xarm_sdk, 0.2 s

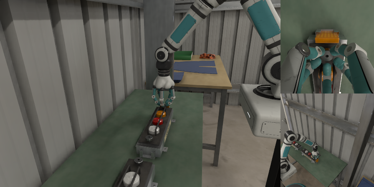R 513 -81 87, 0 0 -100, -59 80 0, 26, tips 0 -21 146, 21 -6 146, 12 17 146, -13 17 147, -20 -7 146. Base. Camera 338 824 490, 29 -89 -35, -95 -30 -4
arm.set_servo_cartesian([513.3, -80.9, 86.6, -179.7, 0.1, -143.5])
arm.set_gripper_position(138)
arm.move_thumb(0.0, -20.8, 146.3)
arm.move_index(21.0, -6.4, 146.2)
arm.move_middle(12.2, 17.0, 145.9)
arm.move_ring(-12.7, 16.6, 146.6)
arm.move_little(-19.7, -6.7, 146.1)
base.move(0.0, 0.0, 0.0)

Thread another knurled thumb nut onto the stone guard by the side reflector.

arm.set_servo_cartesian([513.6, -80.3, 88.9, -179.8, 0.1, -143.5])
arm.set_gripper_position(112)
arm.move_thumb(0.0, -18.8, 146.3)
arm.move_index(17.8, -5.9, 146.1)
arm.move_middle(11.5, 15.7, 146.4)
arm.move_ring(-10.9, 14.7, 146.5)
arm.move_little(-17.9, -5.6, 146.1)
base.move(0.1, 0.0, 0.0)
